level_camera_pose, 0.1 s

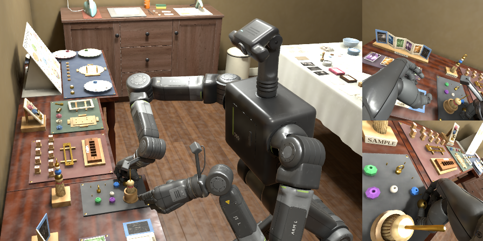R -156 907 1155, -1 100 0, -78 0 62, 10, tips 17 29 106, 18 64 107, 6 44 72, -10 40 64, -21 39 57. L -60 754 926, -54 57 62, 75 0 66, 27, tips 15 -18 124, 15 -75 125, 6 -44 75, -10 -40 66, -21 -39 59. Base. Camera 1708, 2 48 88, 100 -4 0
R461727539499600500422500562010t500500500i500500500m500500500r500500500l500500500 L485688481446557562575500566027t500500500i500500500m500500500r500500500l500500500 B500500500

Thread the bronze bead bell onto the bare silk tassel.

R461725539500600500422500562000t500503499i501496499m500500498r500500498l500500497 L485689481446557562575500566026t500500501i500500501r500500501
